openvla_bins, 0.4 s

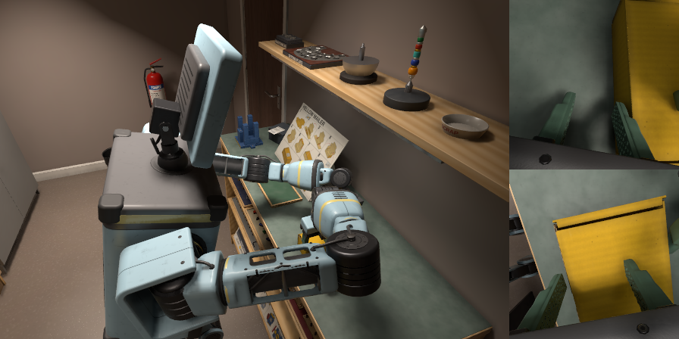R 200 240 1024, -1 75 66, 95 -20 24, 68. L 315 236 1077, 8 100 0, -99 8 -7, 44. Base. Camera 848, -3 -83 -55

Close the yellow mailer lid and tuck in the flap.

127 131 130 120 115 146 158 128 128 128 128 128 128 101 128 128 128
